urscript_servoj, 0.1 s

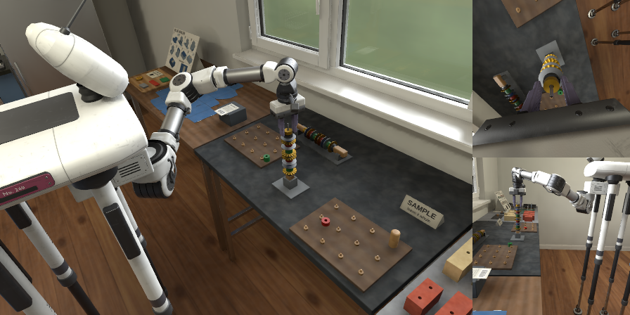R joints -53 113 80 96 66 97 49, 735 6 268, 0 1 -100, -99 10 1, 38. Torso joints 680. Base. Camera 167 -838 902, 31 75 -58, 88 -47 -13
servoj([-0.9179, 1.9728, 1.4044, 1.6711, 1.1524, 1.6914, 0.8610])
rq_move(168)
set_torso([0.680])
set_base([0.000, 0.000, 0.0000])

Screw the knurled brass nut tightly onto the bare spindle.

servoj([-0.9223, 1.9851, 1.4140, 1.6738, 1.1422, 1.6767, 0.3630])
set_base([0.000, 0.000, -0.0001])
